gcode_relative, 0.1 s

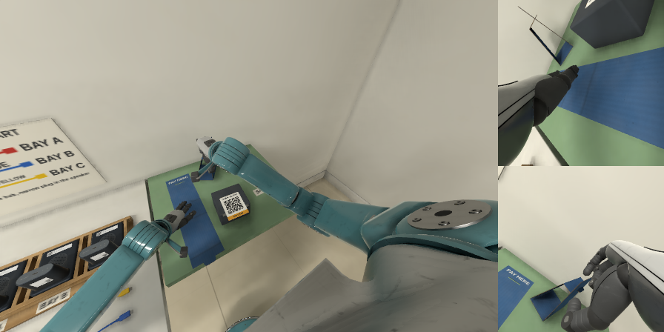R 574 -153 218, 42 5 -91, 91 -7 42, 27, tips 16 18 106, 16 76 107, 6 43 75. L 502 17 14, 14 13 -98, -80 60 -3, 30, tips 55 -104 74, 27 -143 96, 4 -153 102. Base. Camera 130 -45 592, 62 -40 -68, -54 -84 0

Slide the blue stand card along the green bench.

T1 G91 G1 X0.0 Y0.0 Z0.0 A0.0 B0.0 C0.0 S27.1
T2 G91 G1 X0.3 Y0.3 Z-7.6 A0.0 B0.0 C0.0 S29.5
